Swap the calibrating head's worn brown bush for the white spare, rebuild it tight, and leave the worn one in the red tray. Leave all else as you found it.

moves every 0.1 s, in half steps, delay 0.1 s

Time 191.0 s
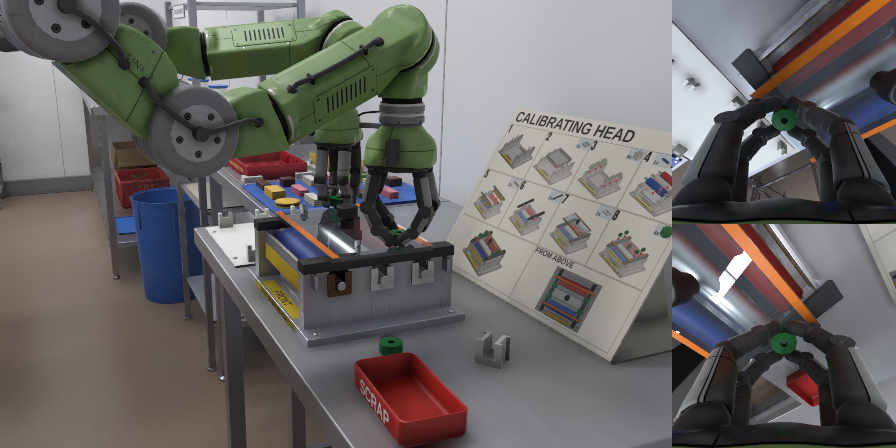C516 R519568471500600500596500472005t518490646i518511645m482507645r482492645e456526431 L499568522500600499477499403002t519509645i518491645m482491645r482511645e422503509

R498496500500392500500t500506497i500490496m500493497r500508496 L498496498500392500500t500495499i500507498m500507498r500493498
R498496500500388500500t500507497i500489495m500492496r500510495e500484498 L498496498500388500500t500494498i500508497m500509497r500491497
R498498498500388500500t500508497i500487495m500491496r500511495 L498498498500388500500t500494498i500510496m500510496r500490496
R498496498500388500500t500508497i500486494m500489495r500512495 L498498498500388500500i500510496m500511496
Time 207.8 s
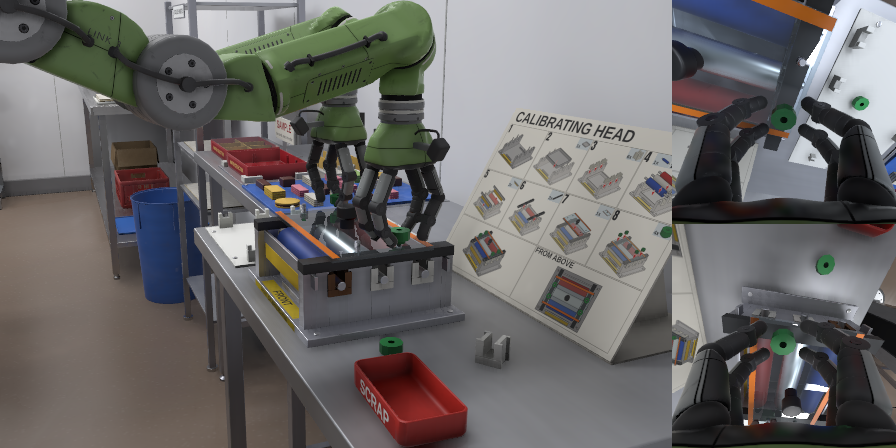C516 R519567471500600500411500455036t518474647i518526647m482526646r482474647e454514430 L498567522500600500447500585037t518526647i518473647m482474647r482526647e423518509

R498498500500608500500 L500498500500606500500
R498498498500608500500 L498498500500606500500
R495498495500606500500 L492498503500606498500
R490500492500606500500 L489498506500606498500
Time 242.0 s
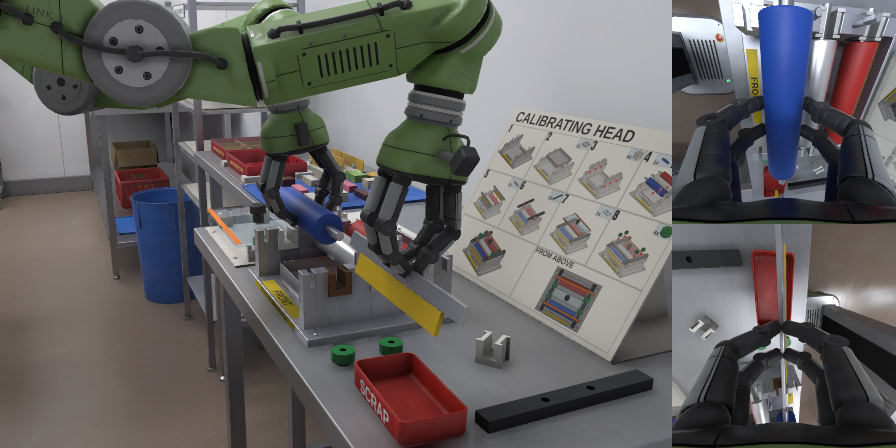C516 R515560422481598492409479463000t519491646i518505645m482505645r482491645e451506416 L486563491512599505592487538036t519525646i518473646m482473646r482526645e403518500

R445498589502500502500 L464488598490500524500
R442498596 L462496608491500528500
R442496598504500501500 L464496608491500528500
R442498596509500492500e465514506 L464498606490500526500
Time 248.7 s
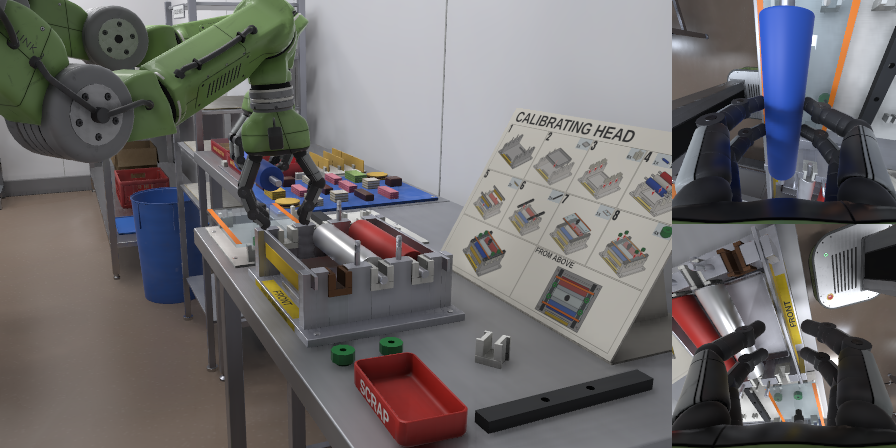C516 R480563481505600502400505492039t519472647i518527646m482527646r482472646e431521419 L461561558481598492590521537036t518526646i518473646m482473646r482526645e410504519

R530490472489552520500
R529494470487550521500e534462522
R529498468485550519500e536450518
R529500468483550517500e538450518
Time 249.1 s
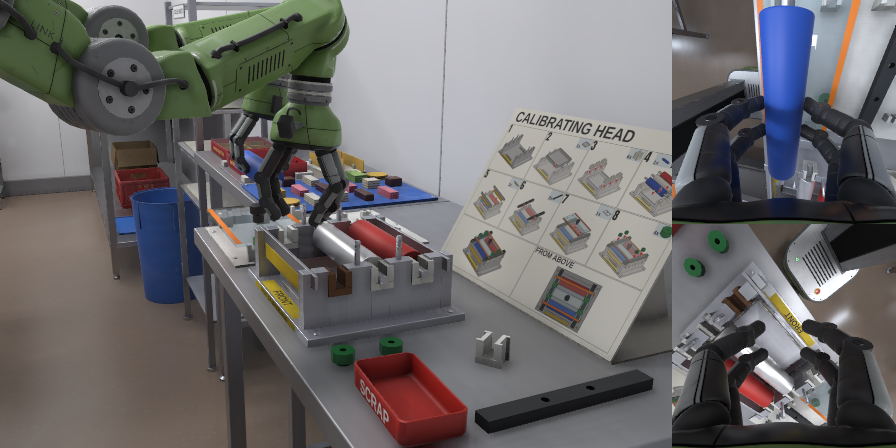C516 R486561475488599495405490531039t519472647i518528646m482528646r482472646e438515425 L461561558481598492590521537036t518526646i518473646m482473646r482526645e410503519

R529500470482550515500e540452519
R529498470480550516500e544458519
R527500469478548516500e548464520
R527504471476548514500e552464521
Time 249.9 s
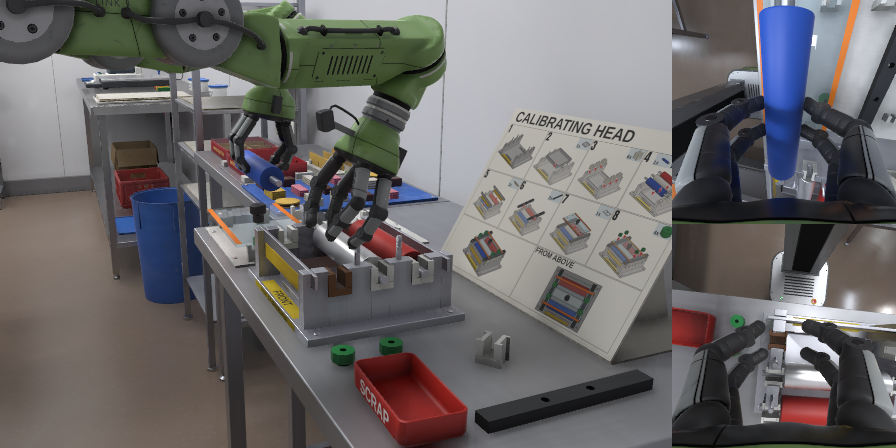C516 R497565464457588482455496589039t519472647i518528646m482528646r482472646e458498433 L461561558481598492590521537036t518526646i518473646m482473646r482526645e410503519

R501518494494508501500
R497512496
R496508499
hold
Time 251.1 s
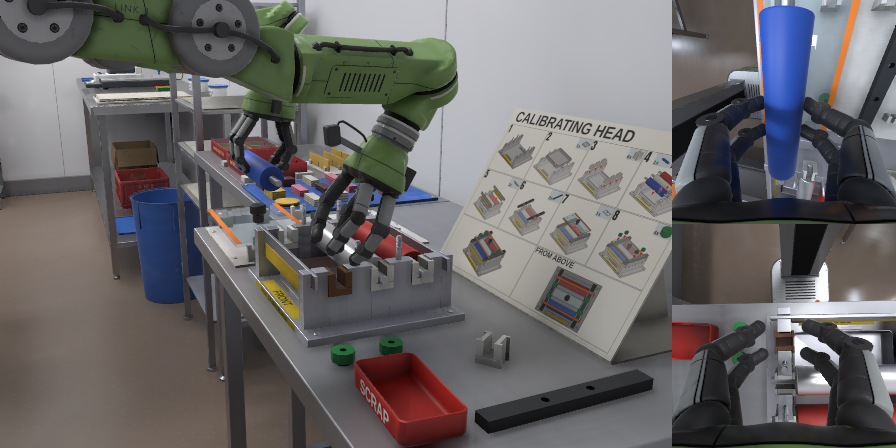C516 R498569462454587481462500592039t519472647i518528646m482528646r482472646e462501435 L461561558481598492590521537036t518526646i518473646m482473646r482526645e410503519

R498500498
hold
R498504498
R500510498502502500500
R500522498
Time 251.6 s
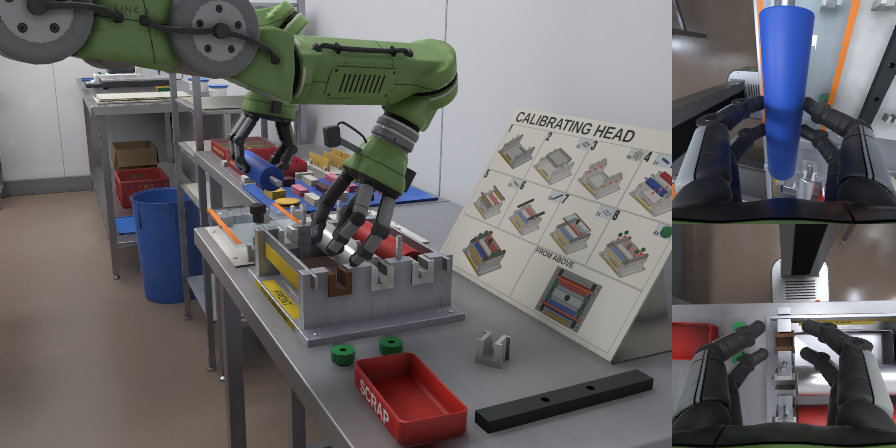C516 R498569463454587481462500592039t519472647i518528646m482528646r482472646e462501435 L461561558481598492590521537036t518526646i518473646m482473646r482526645e410503519

R498534498
R498540498e505518503
R497538496e507512503
R500526498t500505500i500496500m500495500r500504500
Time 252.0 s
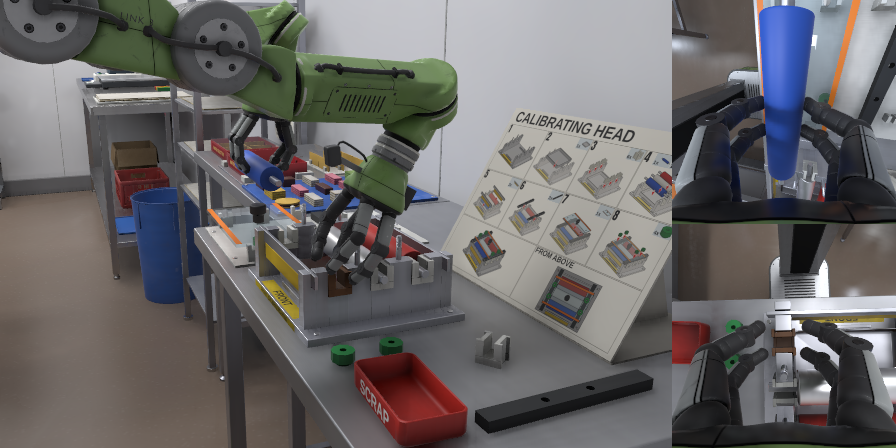C516 R498576463453586481463500593039t519472647i518528646m482528646r482472646e463505435 L461561558481598492590521537036t518526646i518473646m482473646r482526645e410503519

R498512498
Rt500505500i500496500r500504500
Rt500505500i500496500m500496500r500504500
Rt500505500i500496500m500496500r500504500
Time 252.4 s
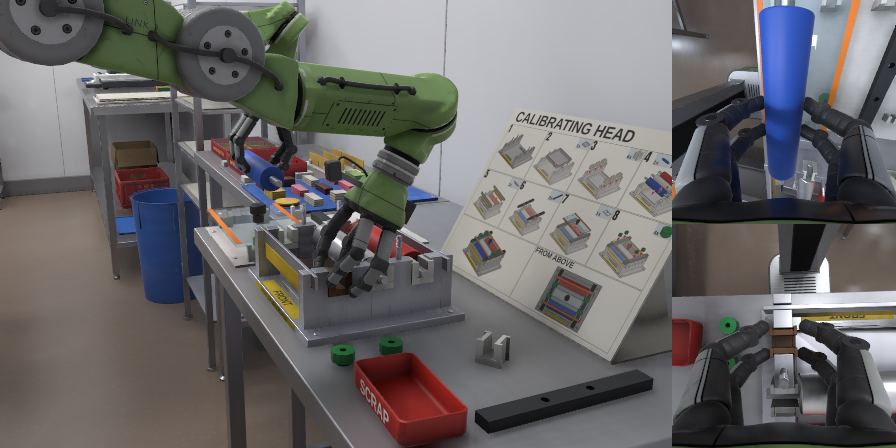C516 R498580463454587482463500593031t519477647i518524646m482523646r482476646e463507435 L461561558481598492590521537036t518526646i518474646m482473646r482526645e410504519

Rt499500500i500496500m500496500r500504500 Lt501465483i499549470m499549469r499453472
Rt500501500i500499500m500499500r500501500 Li499549470m499549469r499453472
Rt500507498i500492498m500492498r500507498 Li499549470m499549470r499453472
Rt500513496i500485495m500485495r500515495 Li499549470m499549470r499452472
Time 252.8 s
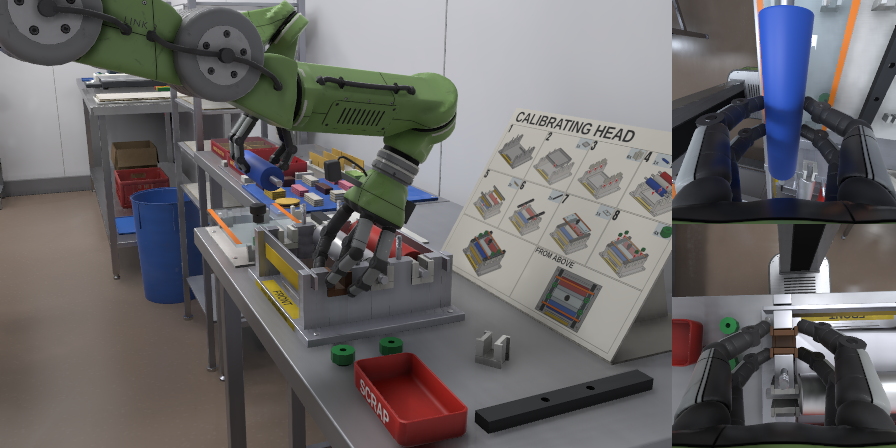C516 R498580463454587482463500593028t518478647i518522647m482521647r482478647e463507435 L461561558481598492590521537036t519526646i518473646m482474646r482526645e410504519

Rt500515494i500480492m500480492r500520492 Li499549470m499549470r499452472
Rr500519493 Li499549470m499549470r499452472
R498492498i500481493 Li499549470m499549470r499452472
R498484498 Li499549470m499549470r499452472
R498474498
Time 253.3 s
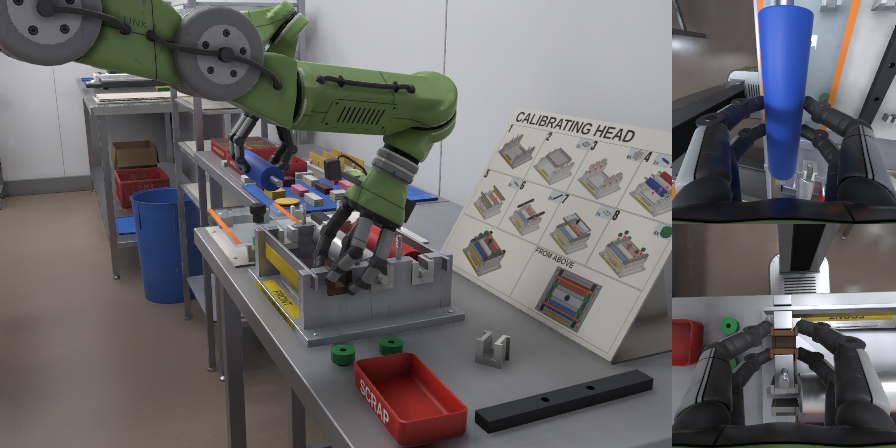C516 R498579463454587482463500593024t518480646i518521646m482520646r482479646e463507435 L461561558481598492590521537036t519526646i518473646m482474646r482526646e410504519

R500464498
R500462498
R497464496
R498472498
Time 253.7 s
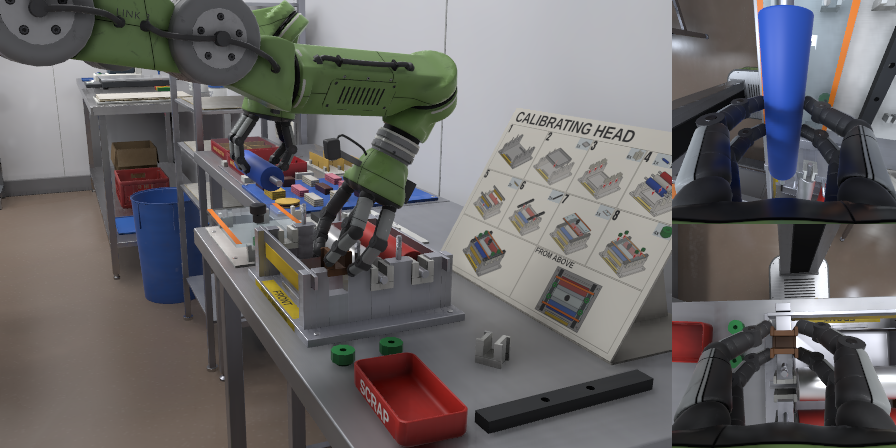C516 R498572463454587482463500593024t518480646i518521646m482520646r482479646e462503435 L461561558481598492590521537036t519526646i518473646m482474646r482526646e410504519

R500482498
R500490498
hold
hold
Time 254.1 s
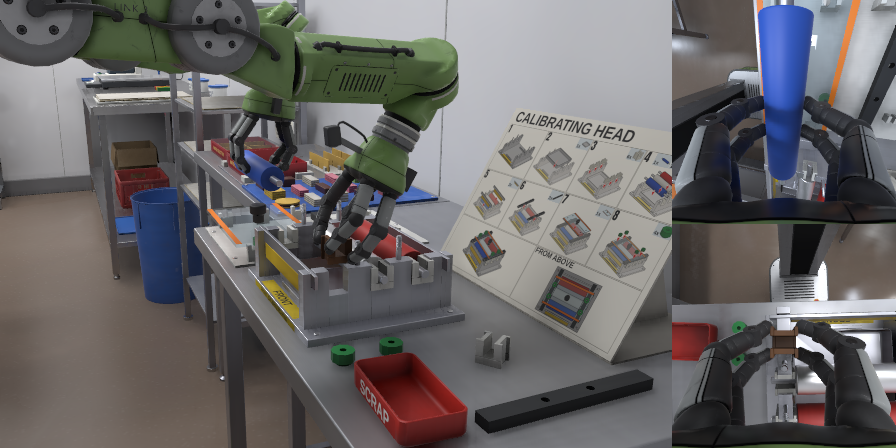C516 R498569463454587482463500593024t518480646i518521646m482520646r482479646e462500434 L461561558481598492590521537036t519526646i518473646m482474646r482526646e410504519

hold
R497484496
R499470492
R507464470501500496500
R516468440503502491500
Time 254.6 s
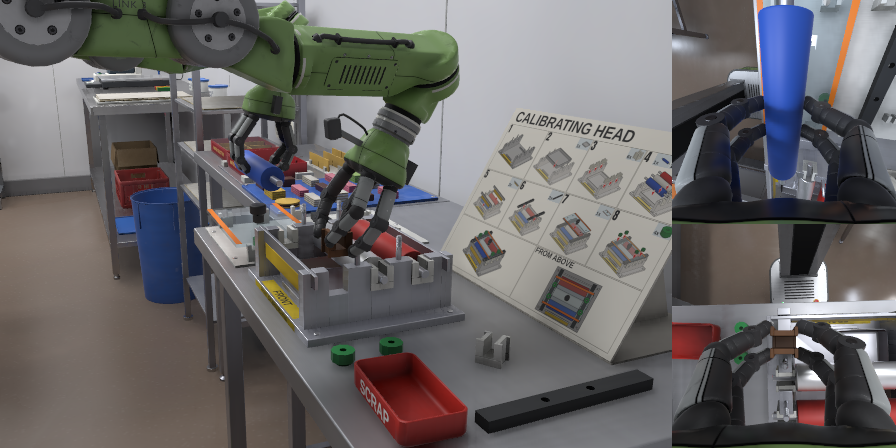C516 R499566462454587482463500593024t518480646i518521646m482520646r482479646e462498434 L461561558481598492590521537036t519526646i518473646m482474646r482526646e410504519

R526480408504502489500
R535492386502502489500
R539498377503502491500
R541500377503502491500
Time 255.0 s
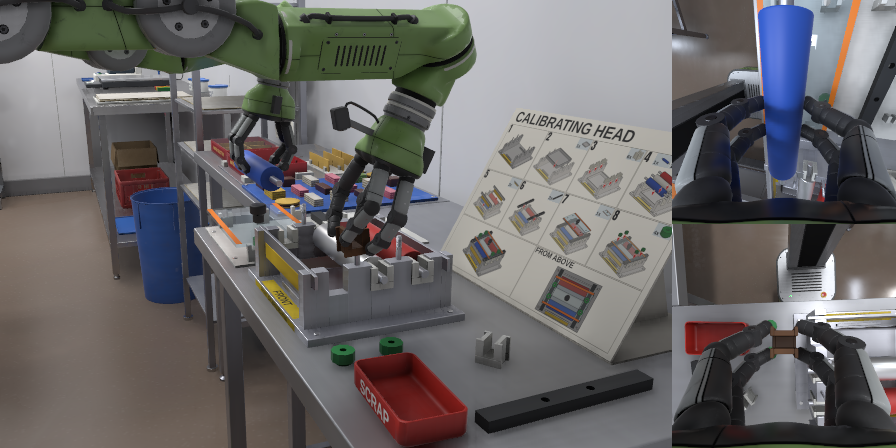C516 R505561444461591485464500593024t518480646i518521646m482520646r482479646e458495425 L461561558481598492590521537036t519526646i518473646m482474646r482526646e410504519

R540502381502502489500
R535508388502502489500
R527530410502502487500
R517556438502502487500
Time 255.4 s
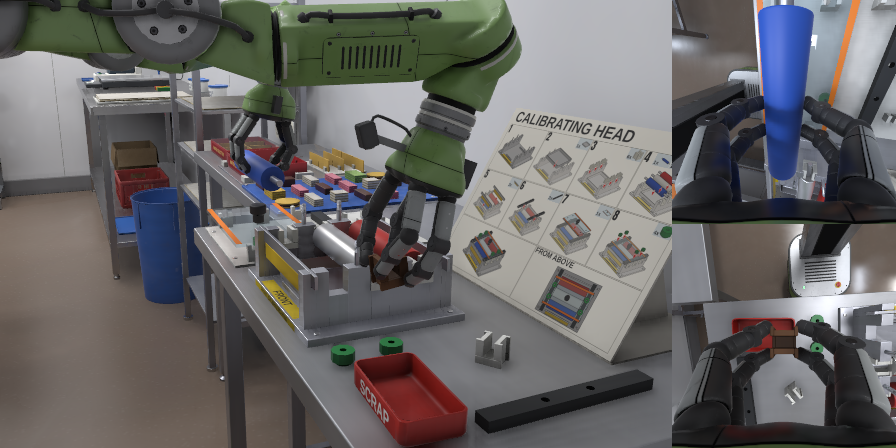C516 R514562419467594489466499594024t518480646i518521646m482520646r482479646e458497416 L461561558481598492590521537036t519526646i518473646m482474646r482526646e410504519

R508564466502502489500
R502558487502502489500
R498538498501500492500
R496516501
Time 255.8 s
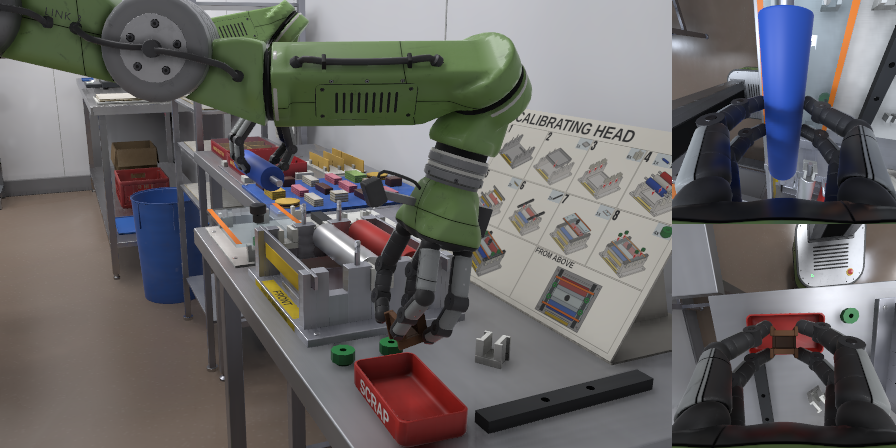C516 R517575410473596492468499595024t518480646i518521646m482520646r482479646e457506413 L461561558481598492590521537036t519526646i518473646m482474646r482526646e410504519

R498504500
hold
R498500498502500498500
hold
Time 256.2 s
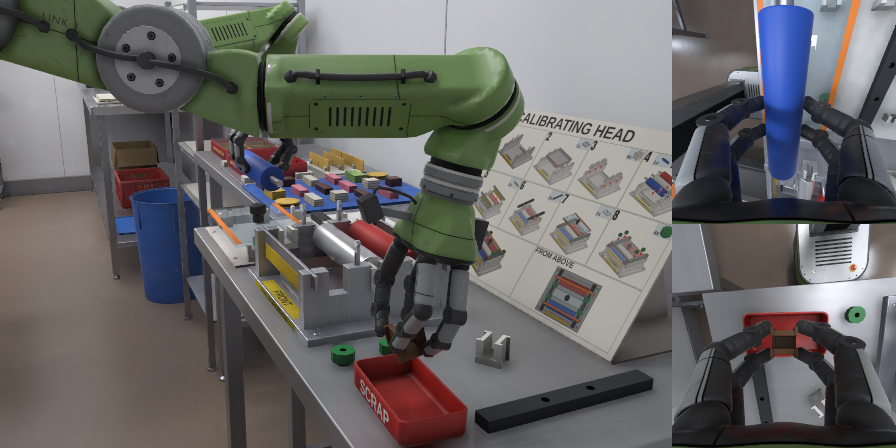C516 R517577410475596491468500595024t518480646i518521646m482520646r482479646e456507413 L461561558481598492590521537036t519526646i518473646m482474646r482526646e410504519

hold
R498522502
R499548504498500500500
R498552502
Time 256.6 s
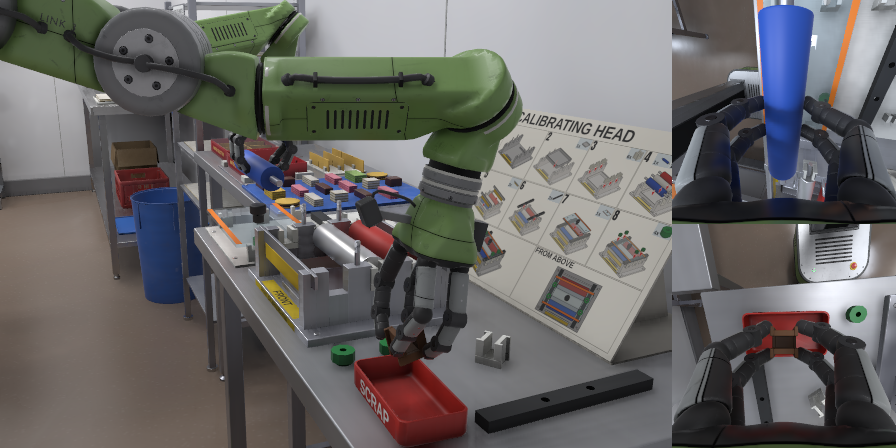C516 R517579411476597492468500595024t518480646i518521646m482520646r482479646e455509413 L461561558481598492590521537036t519526646i518473646m482474646r482526646e410504519

R500544502
R498536500
R498528498t500510497i500486495m500486495r500514496
R498516498t500503499i500495499m500495499r500505499
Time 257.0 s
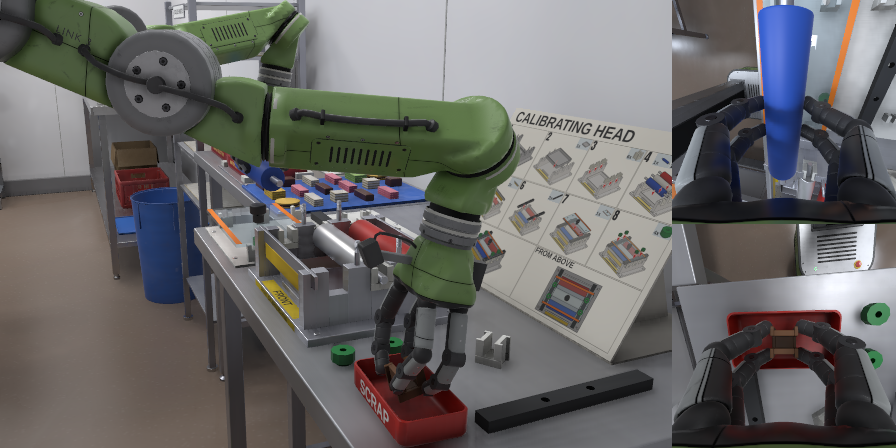C516 R517590411475596491468500595024t518480646i518521646m482520646r482479646e457513413 L462561558481598492590521537036t519526646i518473646m482474646r482526646e410504519

Rt500499500i500501500m500501500r500499500
Rt500499500i500501500m500501500r500499500
Rt500499500i500502500m500502500r500498500
Rt500498500i500502500m500502500r500498500
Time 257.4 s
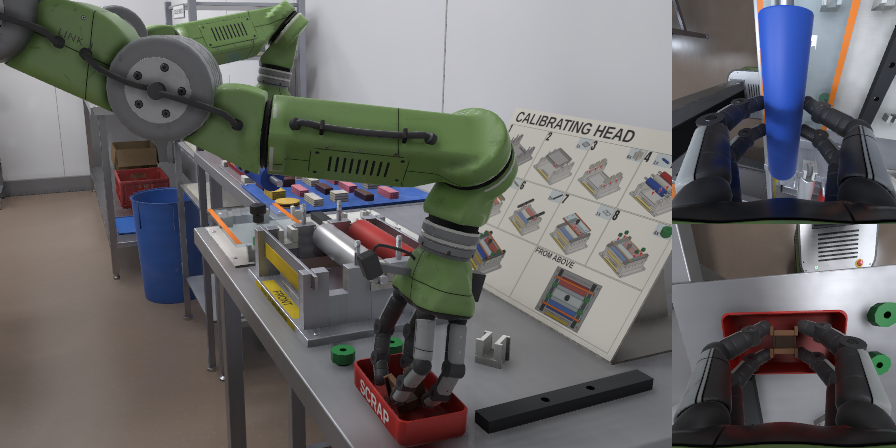C516 R517592411475596491468500595028t518478647i518523646m482522647r482478646e457514413 L461561558481598492590521537036t519526646i518473646m482474646r482526646e410504519

Rt500494500i500506500m500505500r500495500
Rt500493500m500506500r500495500
Rt500495500
hold
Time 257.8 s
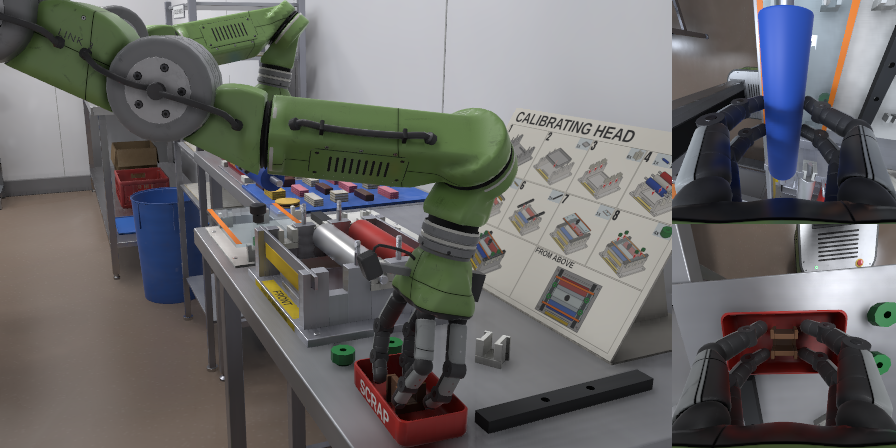C516 R517592411475596491468500595038t518473647i518527646m482526647r482473647e457514413 L461561558481598492590521537036t519526646i518473646m482474646r482526646e410504519

Rr500499500
R498496498
R498484498e500488500
R498470498t500501500i500499500m500499500r500501500e498482500
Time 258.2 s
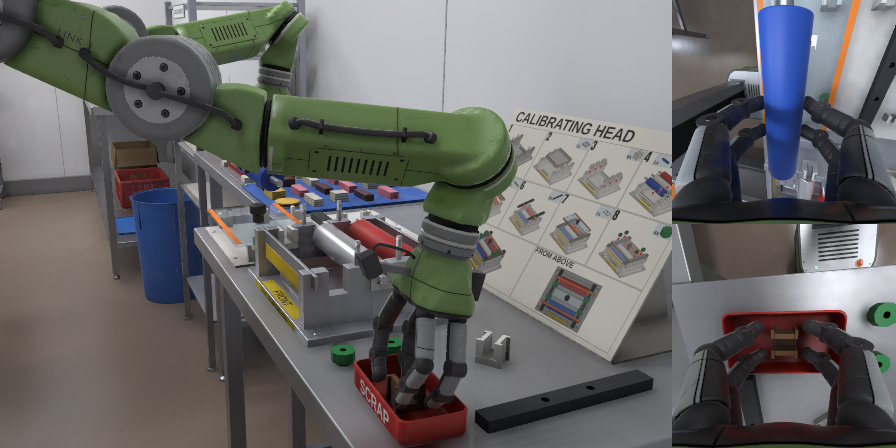C516 R517591411475596491468501595042t518471647i518529646m482529647r482472647e457514413 L461561558481598492590521537036t519526646i518473646m482474646r482526646e410504519

R498460498
R496458501502496500500
R498456502503476495500
R501458506505454491500
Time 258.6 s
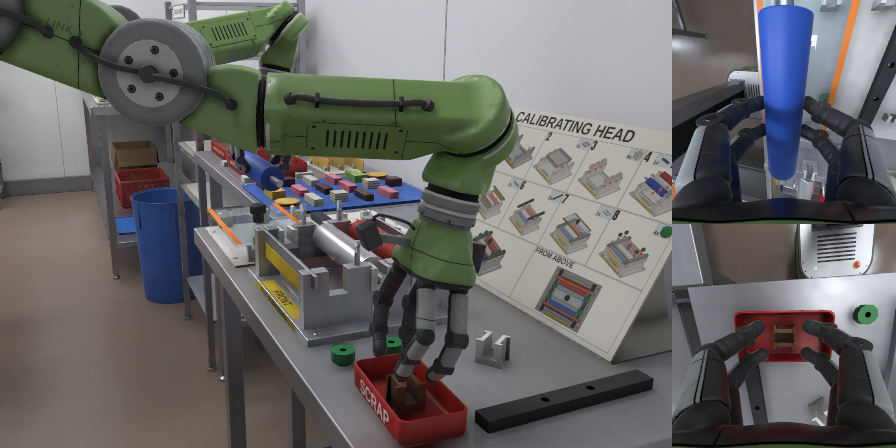C516 R517583411477597491464500593040t518472647i518528646m482528647r482472647e456510413 L461561558481598492590521537036t519526646i518473646m482474646r482526646e410503519

R510462512504444489500
R516468520504442489500
R521478525502440489500
R525488526501440492500
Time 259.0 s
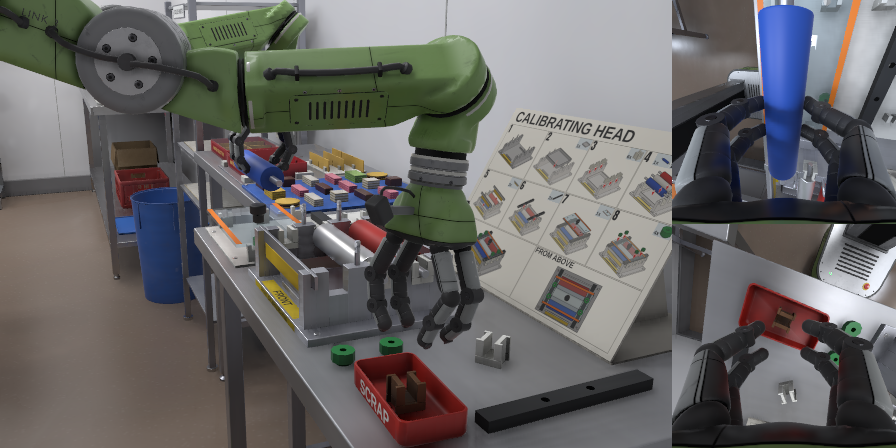C516 R520575415490599487429502570040t518472647i518528646m482528647r482472647e450508414 L461561558481598492590521537036t519526646i518473646m482474646r482526646e410503519

R528494530499442492500
R528496530496442491500
R528498530494442491500e498496511 Lt499466484
R526500530492442491500e500494510
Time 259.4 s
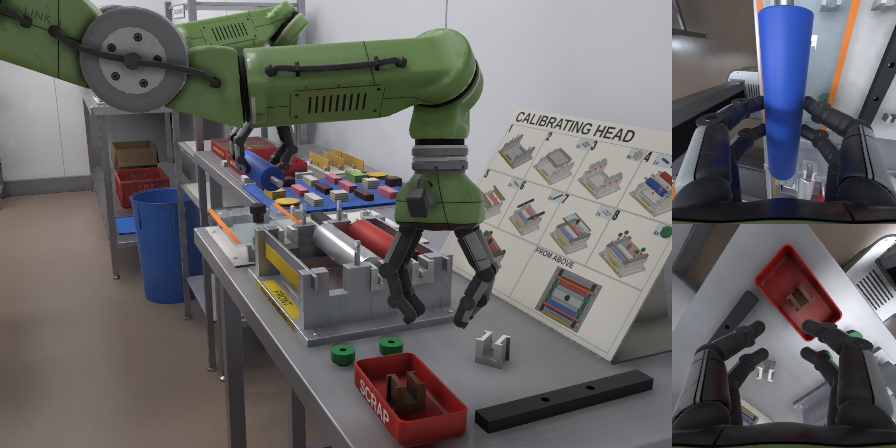C516 R527574421503598483405508531040t518472647i518528646m482528647r482472647e449508417 L461561558481598492590521537036t519526646i518473646m482474646r482526646e410503519

R526498530490442492500
R525500528488442492500
R527500528487444494500
R528500530485444495500
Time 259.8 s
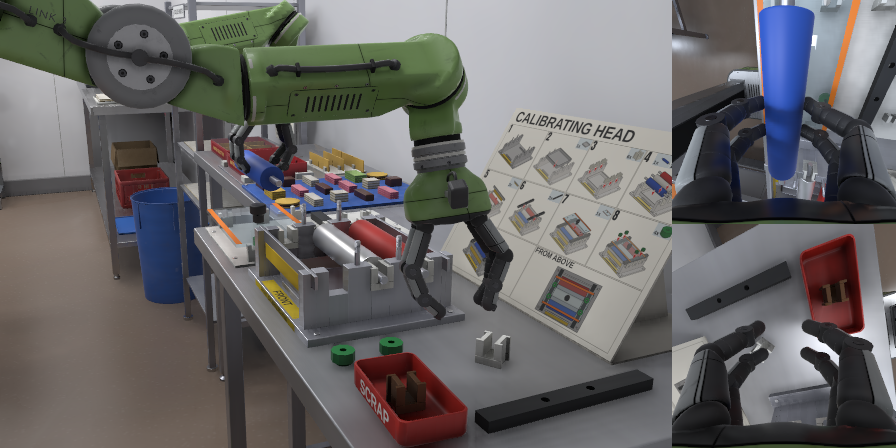C516 R534574428517596479402514486040t518472647i518528646m482528647r482472647e449507419 L461561558481598492590521537036t518526646i518474646m482474646r482526646e410503519

R528498530483444493500
R525500528481444495500
R525504528479444496500
R525506528477446496500
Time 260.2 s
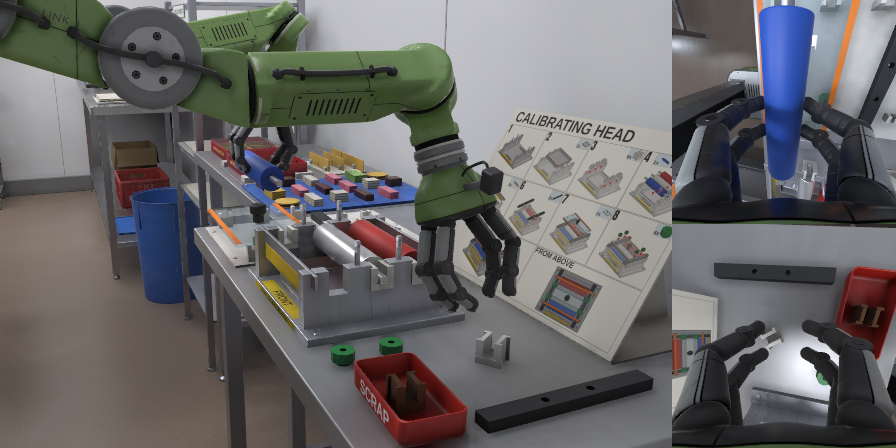C516 R541575435529592475417511445040t518472647i518528646m482528647r482472647e450507422 L461561558481598492590521537036t518526646i518474646m482474646r482526646e410503519

R522516522475446496500
R515526518477450496500
R506528509485470497500
R500524500
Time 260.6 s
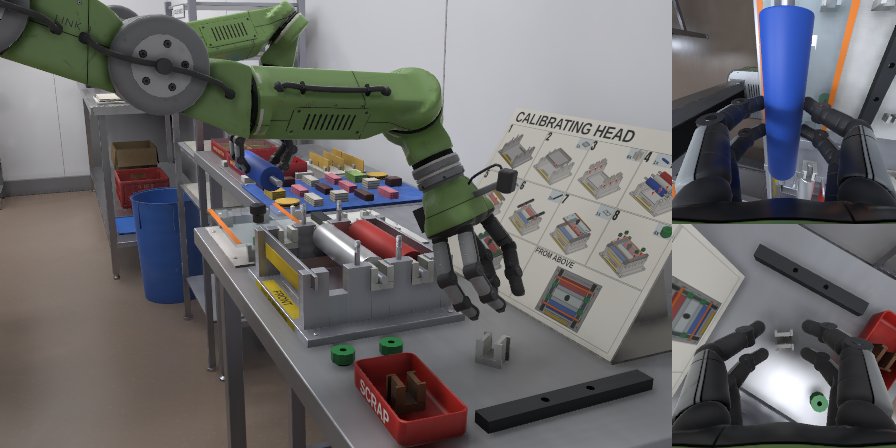C516 R546579440541587472444500417040t518472647i518528646m482528647r482472647e451509424 L461561558481598492590521537036t518526646i518474646m482474646r482526646e410503519

R498516498
R498510498502500500500
hold
hold
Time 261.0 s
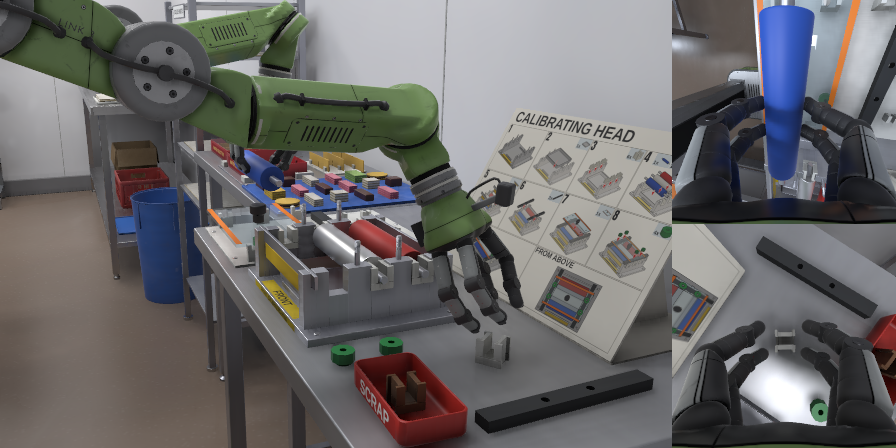C516 R546583440542586472446499416040t518472647i518528646m482528647r482472647e451511425 L461561558481598492590521537036t518526646i518474646m482474646r482526646e410503519

hold
R497508496
R497520496
R497532496502500500500
R498538498
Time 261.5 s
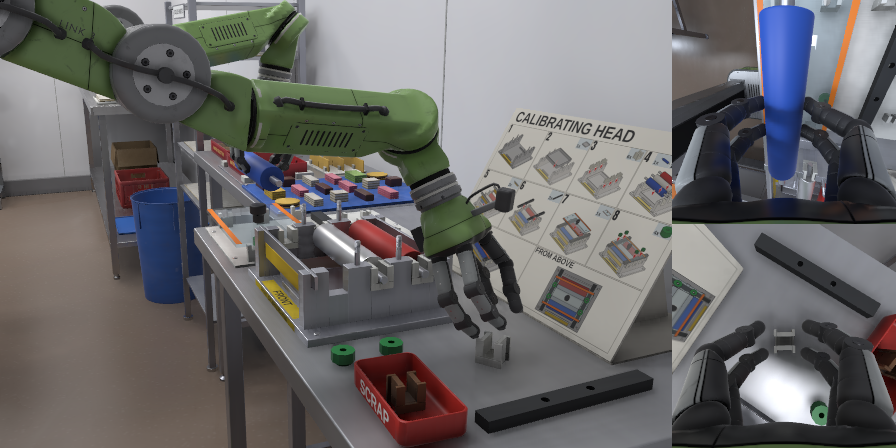C516 R546585440542586472446500416040t518472647i518528646m482528647r482472647e452511425 L461561558481598492590521537036t518526646i518474646m482474646r482526646e410503519

R498534498
R498526498
R498516498
R500508498
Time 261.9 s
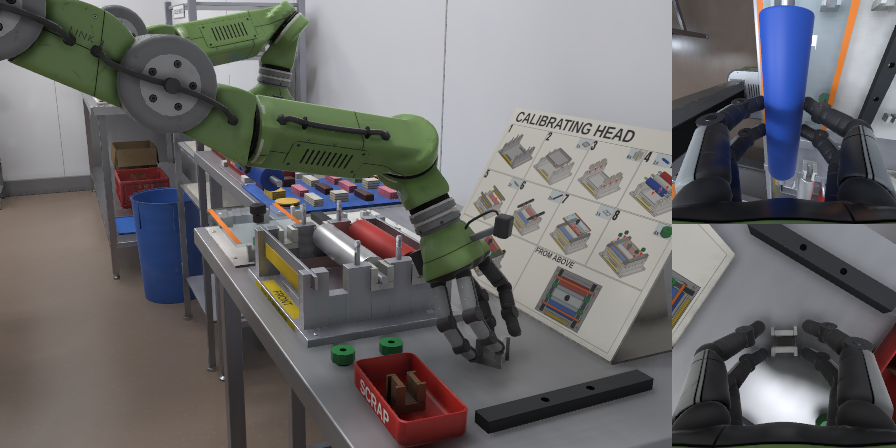C516 R546593440542587473446500416040t518472647i518528646m482528647r482472647e453514425 L461561558481598492590521537036t518526646i518474646m482474646r482526646e410503519

hold
Rr500499500
hold
hold
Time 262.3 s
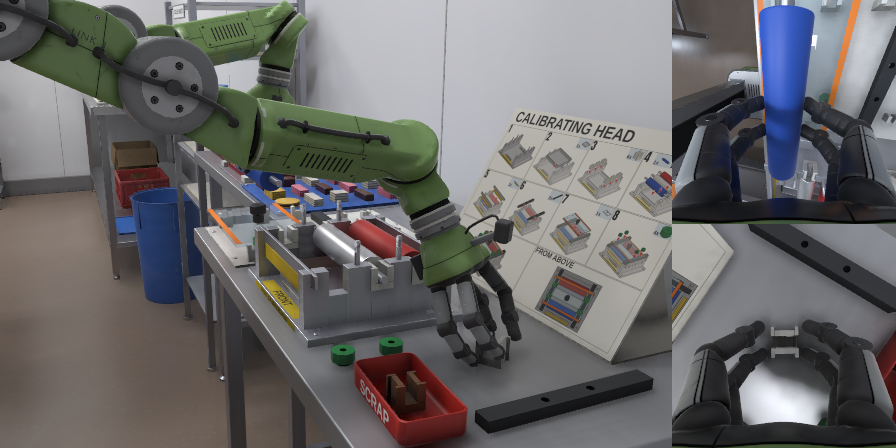C516 R546593440542587473446500416040t518472647i518528646m482528646r482472646e453514425 L461561558481598492590521537036t518526646i518474646m482474646r482526646e410503519

R495502497m500501500
Rt500503500i500497500m500498500r500502500
R495502497500502500500t500505500i500495500m500496500r500505500
Rt500505500
Rt500505500i500495500m500496500r500505500
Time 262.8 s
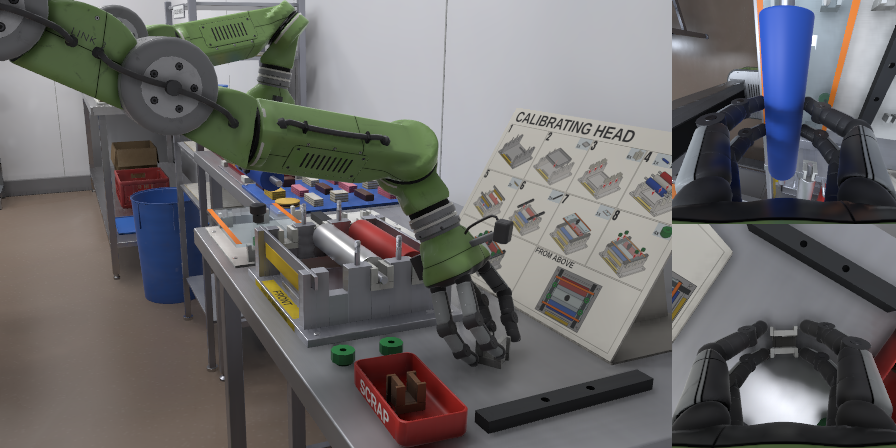C516 R546593439542587473445500416033t518476647i518525646m482526646r482474646e453514425 L461561558481598492590521537036t518526646i518474646m482474646r482526646e410503519

R495502497500498500500t500505500i500495500m500496500r500504500
Rt500505500i500495500m500496500r500504500
R498502498500502500500t500500499i500501500m500496500r500504500
R498502498t500500499m500496500r500505500
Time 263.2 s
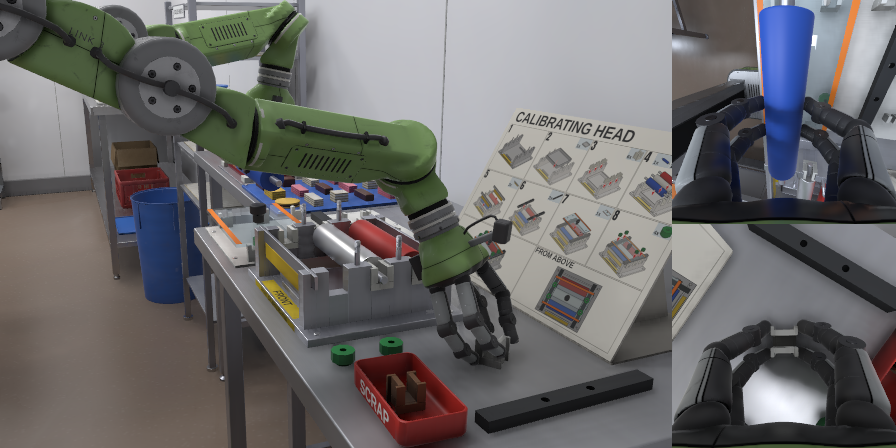C516 R546593439542587473446500416027t518479647i518522647m482523646r482478646e453514425 L461561558481598492590521537036t518526646i518474646m482474646r482526646e410503519

Rt500506498i500493498m500495499r500504499
Rt500511497i500485495m500487496r500512496
Rt500516495i500478493m500480493r500519493
Ri500478492m500480493r500519493
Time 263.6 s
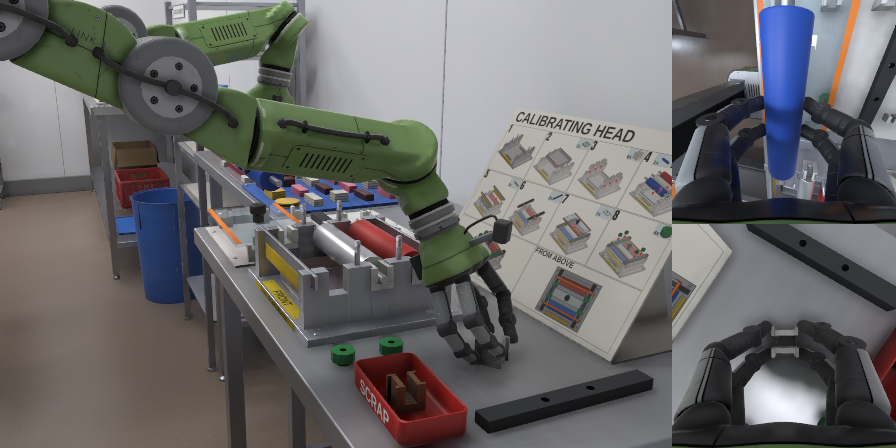C516 R546593440542587473445500417025t518481646i518522646m482522646r482480646e453514425 L461561558481598492590521537036t518526646i518474646m482474646r482526646e410503519

Rr500519493
R497498496
R497486496r500518493
R498470498502502500500t500512495i500482493m500484494r500515494
R500454498509518503500t500510497i500485495m500487496r500512496
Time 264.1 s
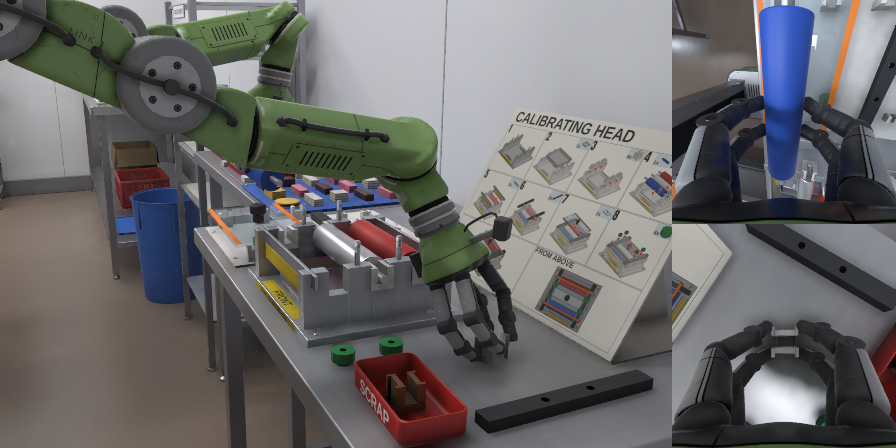C516 R545592439542587473445500417024t518481646i518521646m482521646r482481646e453514425 L461561558481598492590521537036t518526646i518474646m482474646r482526646e410503519

R500444498515536505500e523468506
R500440498519544507500t500511496i500483494m500486495r500513495
R500440500518546509500t500513495i500482493m500484494r500516494
R498442502516546509500t500514494i500480492m500482493r500518493
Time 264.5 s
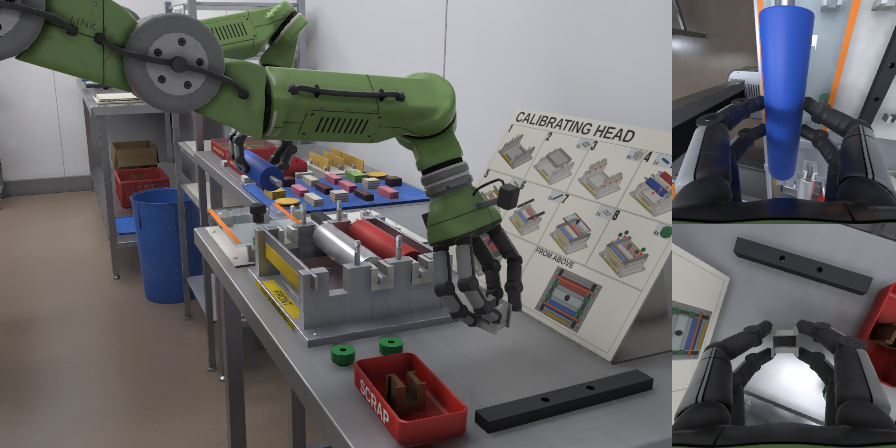C516 R545580439531591474425507434025t518481647i518521646m482521646r482480646e455509425 L461561558481598492590521537036t518526646i518474646m482474646r482526646e410503519

R492442503514548508500t500515494i500479492m500481493 Li499549470m499549470r499452472
R483444505512548508500 Li499549470m499549470r499452472
R475448508512548508500 Li499549470m499549470r499452472
R466456514510548508500 Li499549470m499549470r499452472
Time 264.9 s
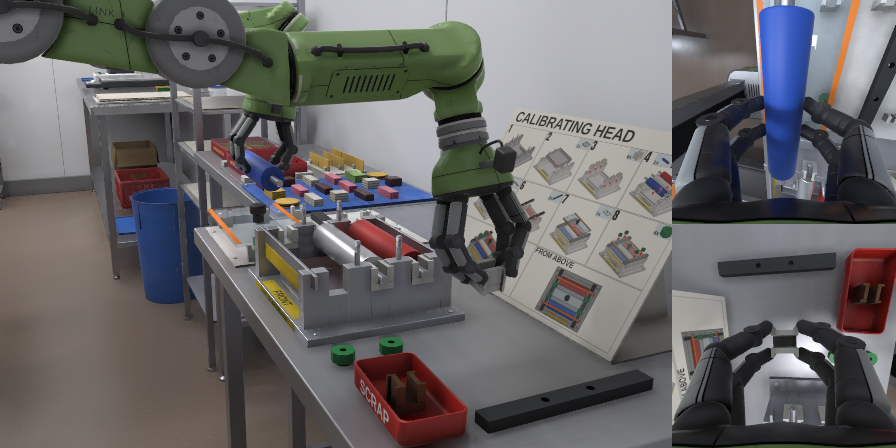C516 R543568441517595475407507465024t518481646i518521646m482521646r482480646e460503427 L461561558481598492590521537036t518526646i518474646m482474646r482526646e410503519

R458464518506550511500 Li499549470m499549470r499452472
R453474521504550511500 Li499549470m499549470r499452472
R451482521504550509500 Li499549470m499549470r499452472
R449490521502550510500 Li499549470m499549470r499452472
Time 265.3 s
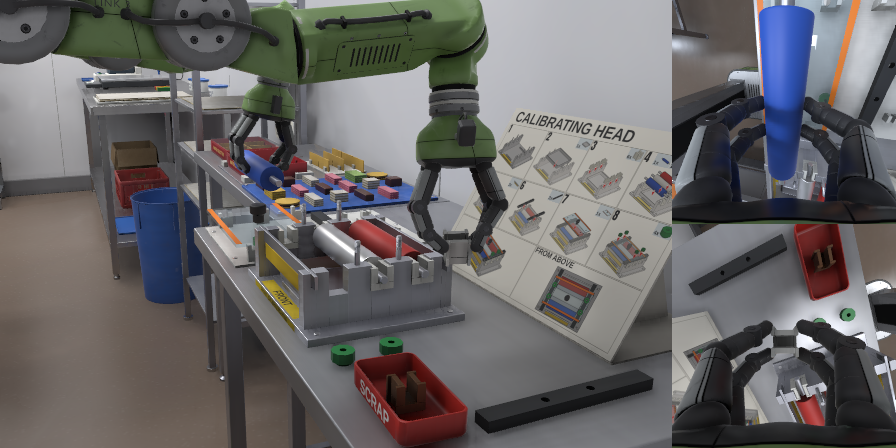C516 R533562445501597476400502502024t518481646i518521646m482521646r482480646e462499428 L461561558481598492590521537036t518526646i518474646m482474646r482526646e410503519

R447494522498548511500 Li499549470m499549470r499452471
R447496524496548511500 Li499549470m499549470r499452471
R449496523496550511500 Li499549470m499549470r499452472
R449496523494548509500 Li499549470m499549470r499452472
